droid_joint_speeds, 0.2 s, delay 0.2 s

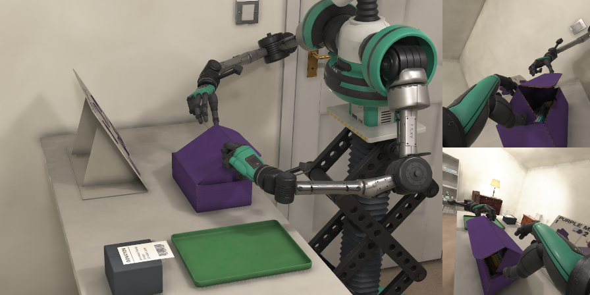R joints 30 64 -39 110 120 -35 -38, 461 -118 165, 3 61 -79, 63 61 49, 79, tips 15 0 124, 23 95 125, 6 94 125, -10 40 65, -21 39 58. L joints 7 30 -6 95 122 -59 -78, 466 121 127, 22 -81 -54, -34 46 -82, 52, tips 15 -14 125, 24 -81 125, 6 -80 125, -10 -40 66, -21 -39 60. Torso joints 284. Base. Camera 1052 1803 900, -29 -88 -38, -95 30 2

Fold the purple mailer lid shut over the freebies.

[0.50, 0.05, -0.36, 0.26, -1.11, -0.20, 1.78, 0.17, 0.000, 0.000, 0.000, 0.000, 0.000, 0.000, 0.000, 0.000, 0.000, 0.000, 0.000, 0.000, 0.000, 0.000, 0.000, 0.00, 0.00, 0.00, 0.00, 0.00, 0.00, 0.00, 0.47, 0.000, 0.000, 0.000, 0.000, 0.000, 0.000, 0.000, 0.000, 0.000, 0.000, 0.000, 0.000, 0.000, 0.000, 0.000, 0.000, 0.000, 0.000, 0.00]
